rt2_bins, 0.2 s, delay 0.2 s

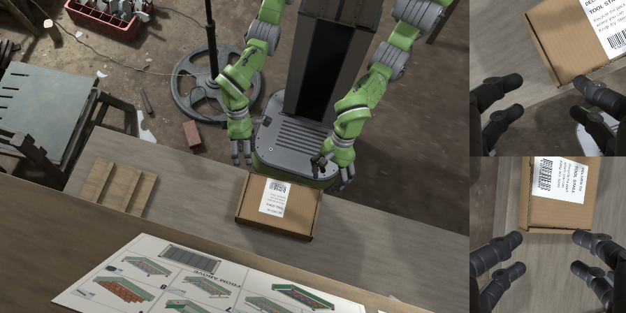R 521 -138 178, 38 27 -88, 88 17 43, 49, tips 19 -33 147, 18 33 147, -18 33 147, -18 -33 147. L 511 115 170, 40 3 -92, -41 -89 -20, 50, tips 18 33 147, 18 -33 146, -18 -34 147, -18 33 147. Base. Camera 1006 15 1400, -36 -14 -92, -32 95 -2

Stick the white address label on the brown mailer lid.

0 127 128 128 128 128 128 156 128 128 128 128 128 128 128 128 128 128 128 128 127 128 128 128 128 128 153 128 128 128 128 128 128 128 128 128 128 128 128 128 128 128
